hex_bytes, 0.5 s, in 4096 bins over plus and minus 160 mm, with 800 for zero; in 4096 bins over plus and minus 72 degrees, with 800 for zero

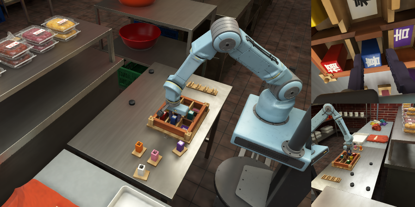R 102 867 893, 0 100 1, 87 0 -49, 34. Camera 938, 2 66 75, 100 -3 0

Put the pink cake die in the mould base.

7A17F2678800800800879
